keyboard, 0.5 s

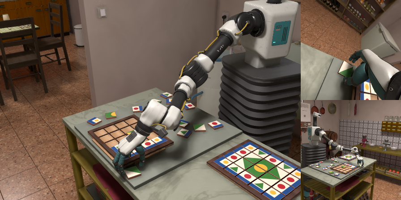R -92 703 870, 0 100 0, -90 0 -43, 61, tips 15 9 125, 24 85 126, 6 85 125, -10 40 66, -22 39 60. Base. Camera 751, -1 45 90, 100 3 0

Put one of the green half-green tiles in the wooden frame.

> f16
